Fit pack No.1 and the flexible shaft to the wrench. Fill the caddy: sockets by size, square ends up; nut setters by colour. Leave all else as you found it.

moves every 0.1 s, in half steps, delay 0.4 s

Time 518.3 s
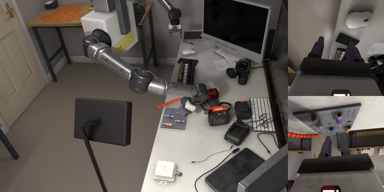C539 R523756525442580515481504402023e476685510 L534735713500600500598500481063e488648767

hold
R500510500
R500522500e507508512
R498528501
R498526501
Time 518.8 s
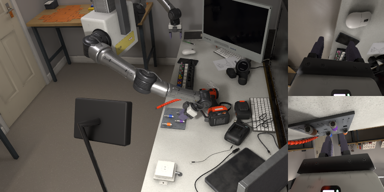C539 R523761523435574516477500403023e480690516 L534735713500600500598500481063e488648767

R499522498
R502516499
hold
hold
R500500500
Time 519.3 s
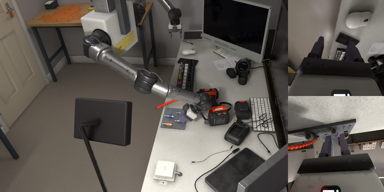C539 R522766523435575516477500403023e481692519 L534735713500600500598500481063e488648767

R499502498500500500477
hold
hold
hold
hold
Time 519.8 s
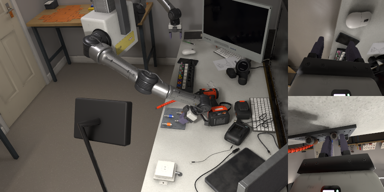C539 R523768523435575516477500403023e481694520 L534735713500600500598500481063e488648767

R500500500
hold
hold
hold
hold
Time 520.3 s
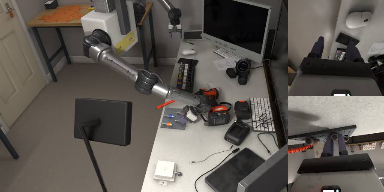C539 R522769523435575516477500403015e481694520 L534735713500600500598500481063e488648767

R500478500
R500456503500498497500
R503440510501494486500
R505434522505490475500
R505440540507486468500e469438447
R503452557508486465500
R503470570508486465500
R504486577509486467500
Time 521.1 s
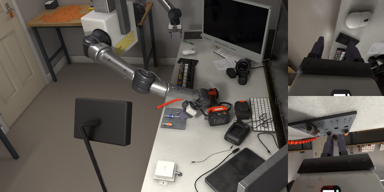C539 R523759524440579514480502402015e479688514 L534735713500600500598500481063e488648767

R505496581507486468500
R507500580506488466500
R507502580508486465500e499498498
R505502581508486465500e500498500
R505500581506486466500e503504503
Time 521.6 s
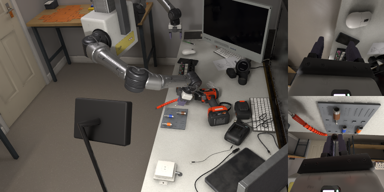C539 R524750541466593513496512401015e471677504 L534735713500600500598500481063e488648767

R505500581507486468500e505510506
R505500581509486467500e512506511
R505500581508486465500e514508514
R505498579506486466500
R504498580506486466500
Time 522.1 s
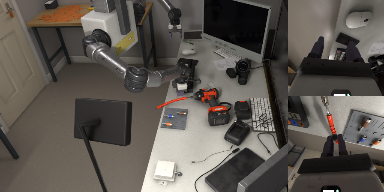C539 R525751563494599516513516402015e471677504 L534735713500600500598500481063e488648767

R505498581508486465500
R505498581508486465500
R505498581506486466500
R505498581506486466500
R505496581508488465500
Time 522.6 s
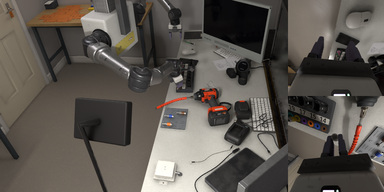C539 R527750585523595523531515406015e475681508 L534735713500600500598500481063e488648767

R503498578508488465500e511550538
R502506571506488469500
R504516561505488472500
R503524541504490476500
R500530526503492482500
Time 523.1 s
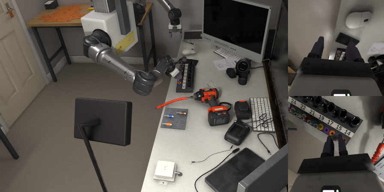C539 R528750607547582533547509412015e479692516 L534735713500600500598500481063e488648767

R500532510503494487500
R501530502501496492500
R500518500
R500508500
hold
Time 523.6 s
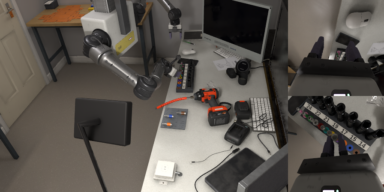C539 R529755619560569541556501417015e478705524 L534735713500600500598500481063e488648767

hold
hold
R502504499
R503508500502502499500
R503510500e498504501
R500510500
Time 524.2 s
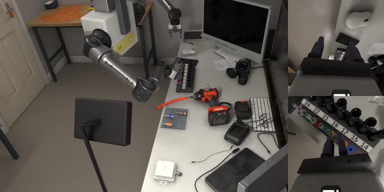C539 R529759619561567542557500418015e476709524 L534735713500600500598500481063e488648767

R500510500
R499512498
R500512500
R500512500
R500510500
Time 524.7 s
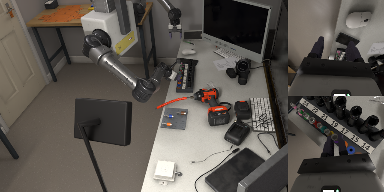C539 R529761619562566542556500417015e476710525 L534735713500600500598500481063e488648767

R500506500500500500510
R500502500500500500507
R500502500
hold
hold
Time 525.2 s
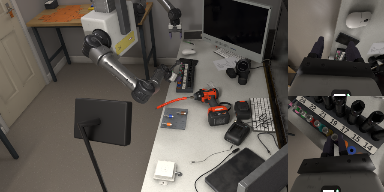C539 R529764619562566542556500417015e475712525 L534735713500600500598500481063e488648767

hold
hold
hold
hold
hold
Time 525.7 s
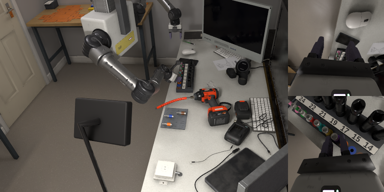C539 R529764619562566542556500417022e475713525 L534735713500600500598500481063e488648767

R487490490
R475480482
R472470479
R478464482500500503500
R485470473499502508500e501464473
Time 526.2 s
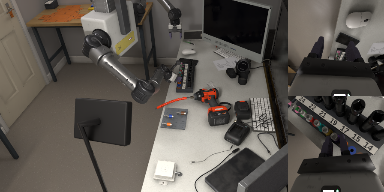C539 R529764619562566542556500417022e475713525 L534735713500600500598500481063e488648767

R491484458497506515500e503456469
R491498440495510525500e499452464
R488506429496512532500e495448463
R486508426495514535500e493444464
R486508426492514535500e494444468
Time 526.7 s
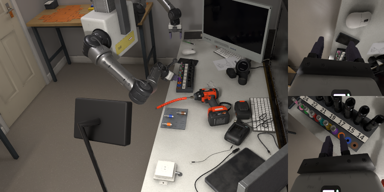C539 R523757613560569541555502416022e472708518 L534735713500600500598500481063e488648767

R486508426492514535500e494446471
R486506426494514536500
R486506426494514536500
R486506426492514535500
R484506427492514535500
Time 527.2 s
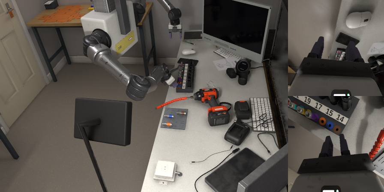C539 R520758594541586530542511410022e471694509 L534735713500600500598500481063e488648767

R484506427494514536500
R484504427494514536500
R483504426492514535500e490478488
R484504427492514535500e491480489
R486504426494514536500e490490490
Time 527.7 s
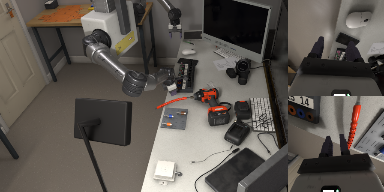C539 R516760574514597521525517405022e468682502 L534735713500600500598500481063e488648767

R484504427494514536500e492494494
R484502427492514535500
R484502427492514535500
R484502427492514535500
R484502427492514535500
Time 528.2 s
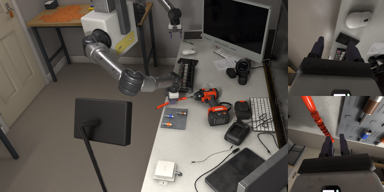C539 R511761554484597516507517402022e465678499 L534735713500600500598500481063e488648767

R485502429492514535500
R485502429492514535500e513506510
R485502432494514534500
R490500441495512528500
R490500454495508522500
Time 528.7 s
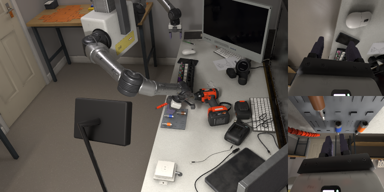C539 R507761534456588514489510401022e464678498 L534735713500600500598500481063e488648767

R494500474496504514500
hold
R500500500500500500500
hold
R500502500
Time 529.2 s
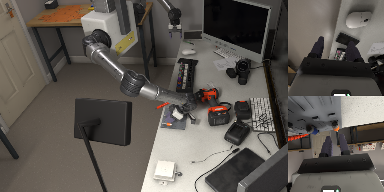C539 R504761519436575516477501403022e466681501 L534735713500600500598500481063e488648767

R501512502
R501522502
R501526502
R500524500
R502520499
R500516500
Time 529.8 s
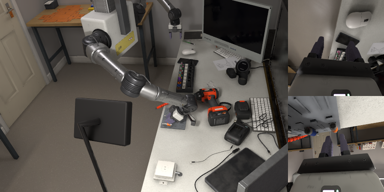C539 R504763519435575516477500403022e467682501 L534735713500600500598500481063e488648767

R500510500
hold
hold
R500500500500500500478
hold
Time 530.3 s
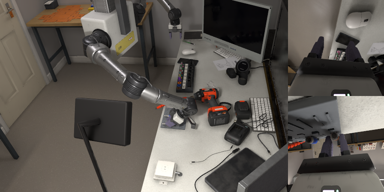C539 R504768519435574516477500403022e468686503 L534735713500600500598500481063e488648767

hold
hold
hold
hold
hold
hold
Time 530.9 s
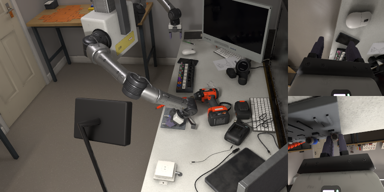C539 R504769519435575516477500403017e468686503 L534735713500600500598500481063e488648767

R501478502e498480494
R501454504500500497500e496462485
R507440515503494485500
R509440529505488472500
R512454549508486465500
R518470566508486465500
R520486574508486465500
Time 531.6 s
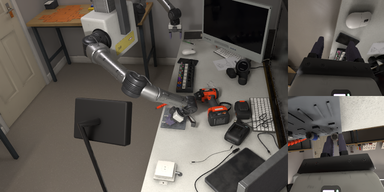C539 R504764519436575516477501403016e468682502 L534735713500600500598500481063e488648767

R520496577506486464500e497486497
R520502577508486465500
R520500577508486465500
R520500577508486465500
R520502577506486464500
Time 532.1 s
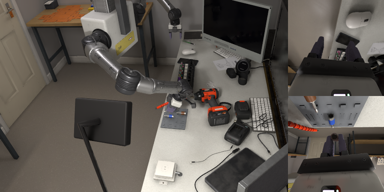C539 R508754533459590514491511401016e462673496 L534735713500600500598500481063e488648767

R521502579506486464500e515508511
R521500579508486465500e520504515
R521498579508486465500
R520498577506486464500
R519498580506486464500
